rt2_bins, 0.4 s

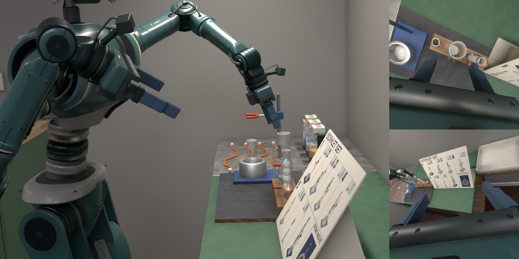R 339 -401 446, 70 48 -53, 40 -88 -27, 110. L 518 316 253, 33 9 -94, 26 -97 0, 66. Base. Camera 546 -1320 580, -16 97 -20, 99 15 -6

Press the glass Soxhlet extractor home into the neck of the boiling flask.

0 128 128 128 128 128 128 0 131 126 127 128 128 128 102 128 128 128
